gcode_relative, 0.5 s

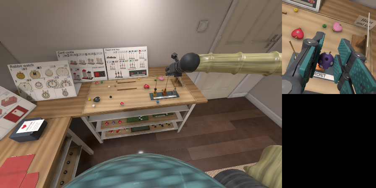R 701 -278 267, 74 1 -67, 1 -100 -1, 26. Base. Head -7 45. Camera 131 -11 651, 70 -9 -71, -12 -99 0

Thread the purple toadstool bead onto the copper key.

G91 G1 X26.5 Y-7.6 Z-10.8 A1.0 B0.1 C0.0 S20.3
